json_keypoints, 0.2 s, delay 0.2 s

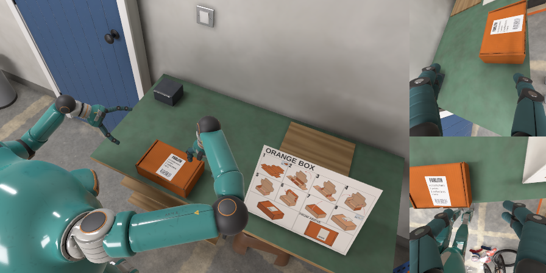R 460 -274 219, -1 8 -100, 4 -100 -8, 90, tips 0 -54 146, 12 53 147, -12 53 146. L 462 129 193, 49 -58 -64, -86 -21 -47, 126, tips 0 75 145, 12 -74 147, -12 -74 147. Base. Camera -48 -593 1161, 53 32 -79, 53 -85 1
{"right": {"points": [461.4, -283.6, 338.3, 457.9, -219.5, 223.1, 462.6, -328.7, 214.3], "thumb": [0.0, -53.9, 145.6], "index": [11.5, 53.0, 147.0], "middle": [-11.5, 52.7, 146.4]}, "left": {"points": [402.7, 198.7, 270.4, 399.5, 113.5, 158.8, 524.8, 144.1, 227.3], "thumb": [0.0, 75.0, 145.0], "index": [11.5, -74.3, 146.6], "middle": [-11.5, -74.4, 146.8]}, "base": [0.0, 0.0, 0.000]}

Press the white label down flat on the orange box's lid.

{"done": true}
